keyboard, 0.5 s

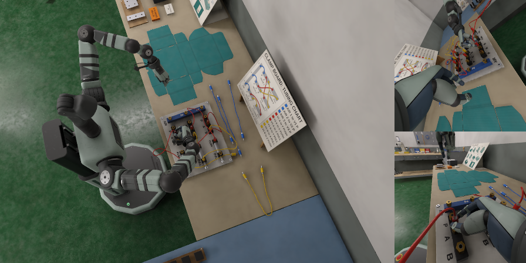R -177 1524 551, -70 68 21, 33 4 94, 3, tips 12 28 105, 13 49 106, 6 38 54, -8 36 48. L -242 1420 794, -1 100 0, -72 0 69, 13, tips 12 -22 104, 13 -57 106, 6 -37 62, -8 -34 55. Base. Camera 2408, -4 94 34, 100 4 0

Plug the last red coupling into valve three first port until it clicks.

R> f1 x3 thumb 0 6 -2 index 1 -8 -3 middle 0 0 -1
